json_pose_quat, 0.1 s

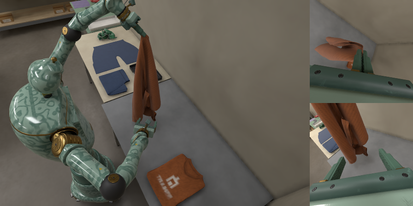R 458 -196 1239, 57 69 -44, 77 -64 -2, 88. L 556 66 1650, 58 -33 -74, 16 -85 51, 3. Base. Camera 177 -745 2193, 32 54 -78, 89 -46 4
{"right": {"position": [0.458, -0.196, 1.239], "rotation": [0.232, -0.772, -0.355, -0.473], "gripper": 0.088}, "left": {"position": [0.556, 0.066, 1.650], "rotation": [0.229, 0.920, 0.157, 0.276], "gripper": 0.003}, "base": [0.000, 0.000, 0.000]}

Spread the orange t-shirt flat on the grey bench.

{"left": {"position": [0.556, 0.065, 1.651], "rotation": [0.210, 0.928, 0.092, 0.293], "gripper": 0.001}}
